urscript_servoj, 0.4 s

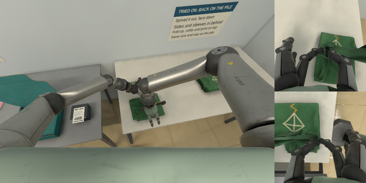R joints 81 12 -121 101 -69 -16 -17, 408 -94 127, 3 -17 -98, -96 -29 2, 0, tips 0 -15 145, 23 78 145, 0 2 147, -23 78 145. L joints 49 25 -77 73 -33 -3 134, 590 -44 130, 24 -69 -69, -95 -31 -1, 0, tips 0 21 144, 23 -78 145, 0 3 144, -23 -78 145. Torso joints 933. Base. Head 0 57. Camera 125 1 845, 54 0 -84, 0 -100 0
servoj([1.4219, 0.2115, -2.1130, 1.7603, -1.2068, -0.2850, -0.2989]) # right
rq_move(255) # right
set_thumb([0.000, -0.015, 0.145]) # right
set_index([0.023, 0.078, 0.145]) # right
set_middle([0.000, 0.002, 0.147]) # right
set_ring([-0.023, 0.078, 0.145]) # right
servoj([0.8475, 0.4344, -1.3409, 1.2791, -0.5829, -0.0474, 2.3333]) # left
rq_move(255) # left
set_thumb([0.000, 0.021, 0.144]) # left
set_index([0.023, -0.078, 0.145]) # left
set_middle([0.000, 0.003, 0.144]) # left
set_ring([-0.023, -0.078, 0.145]) # left
set_torso([0.933])
set_base([0.000, 0.000, 0.0000])
set_head([-0.0007, 1.0000])

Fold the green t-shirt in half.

servoj([1.4240, 0.2195, -2.1142, 1.7645, -1.2056, -0.2849, -0.3031]) # right
set_thumb([0.000, 0.015, 0.129]) # right
set_index([0.023, 0.078, 0.146]) # right
set_middle([0.000, -0.037, 0.116]) # right
servoj([0.8485, 0.4277, -1.3402, 1.2734, -0.5831, -0.0501, 2.3335]) # left
set_thumb([0.000, -0.005, 0.132]) # left
set_middle([0.000, 0.036, 0.117]) # left
set_base([0.000, 0.004, 0.0002])
